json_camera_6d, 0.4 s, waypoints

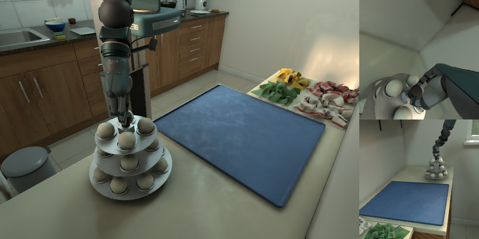R -137 -10 502, -3 81 59, 1 59 -81, 16, tips 12 26 125, 17 68 125, 6 44 70. Base. Camera 494, 3 -81 -59
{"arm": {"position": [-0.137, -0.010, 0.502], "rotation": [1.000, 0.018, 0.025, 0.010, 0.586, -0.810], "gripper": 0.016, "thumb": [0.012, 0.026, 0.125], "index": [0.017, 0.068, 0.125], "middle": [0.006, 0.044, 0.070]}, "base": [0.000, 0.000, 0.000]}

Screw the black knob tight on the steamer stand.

{"arm": {"position": [-0.137, -0.011, 0.502], "rotation": [1.000, 0.017, 0.025, 0.011, 0.588, -0.809], "gripper": 0.023, "thumb": [0.011, 0.021, 0.124], "index": [0.018, 0.073, 0.124], "middle": [0.006, 0.044, 0.070]}, "base": [0.000, 0.000, 0.000]}
